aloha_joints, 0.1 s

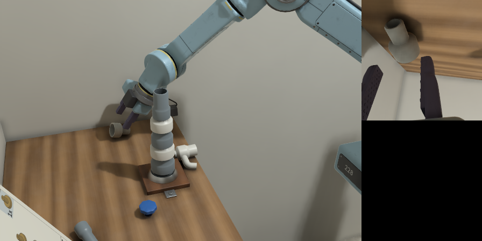R joints 28 51 1 84 17 17 -61, 686 -309 56, 51 -16 -85, -10 97 -24, 48. Torso joints 462. Base. Camera 825 607 625, -25 -81 -52, -95 30 0
[0.495, 0.890, 0.015, 1.461, 0.298, 0.292, -1.067, 0.67, 0.462, 0.000, 0.000, 0.000]

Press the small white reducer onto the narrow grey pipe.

[0.494, 0.889, 0.014, 1.464, 0.299, 0.286, -1.065, 0.67, 0.462, 0.000, 0.000, 0.000]
